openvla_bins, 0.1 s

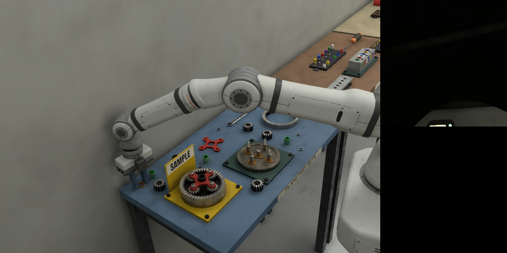R -164 184 1226, 11 83 54, 74 -44 51, 27. Base. Camera 814, -11 -83 -54

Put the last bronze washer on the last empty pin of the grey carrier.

127 124 125 128 128 128 43 128 128 128
